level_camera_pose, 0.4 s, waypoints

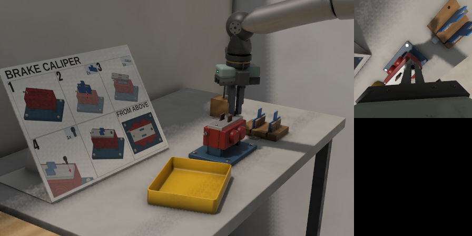R 171 414 1381, 0 100 0, 96 0 26, 9. Camera 524, 1 31 95, 100 -4 0
R543604595500600500596500526009

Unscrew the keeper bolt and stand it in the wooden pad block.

R543603596500600500585499553000
